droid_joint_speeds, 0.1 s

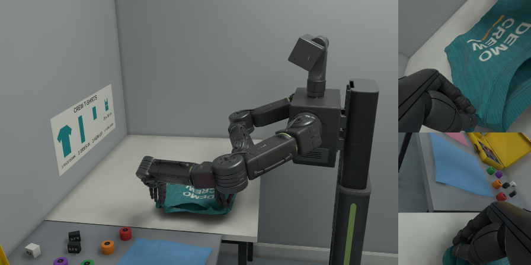R joints 73 -16 -96 94 41 -72 64, 319 270 64, 0 -1 -100, 62 79 0, 0, tips 13 33 105, 19 43 106, 2 41 105, -11 39 102, -23 39 92. L joints 74 57 -83 73 121 -66 -73, 551 300 64, 0 -4 -100, -22 98 -4, 0, tips 12 -30 105, 17 -42 105, 4 -41 105, -11 -38 102, -23 -40 92. Torso joints 654. Base. Camera 11 1431 775, 31 -89 -34, -95 -32 -3

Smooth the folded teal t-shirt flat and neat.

[-0.32, -0.02, 0.03, -0.13, -0.31, -0.09, -0.05, 1.00, 0.000, 0.000, 0.000, 0.000, 0.000, 0.000, 0.000, 0.000, 0.000, 0.000, 0.000, 0.000, 0.000, 0.000, 0.000, -0.11, -0.04, -0.01, -0.10, 0.03, 0.07, -0.14, 1.00, 0.000, 0.000, 0.000, 0.000, 0.000, 0.000, 0.000, 0.000, 0.000, 0.000, 0.000, 0.000, 0.000, 0.000, 0.000, -0.003, 0.000, 0.000, 0.00]
